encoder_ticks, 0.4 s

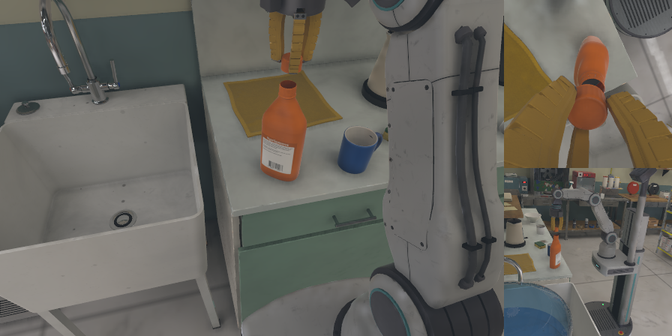R joints -4 24 66 89 -72, 494 32 1173, 0 0 -100, -97 24 0, 36. Torso joints 495. Camera -28 231 1452, 68 -16 -71, -22 -97 1
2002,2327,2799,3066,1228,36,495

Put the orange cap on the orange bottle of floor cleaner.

1997,2316,2857,3019,1233,2,495
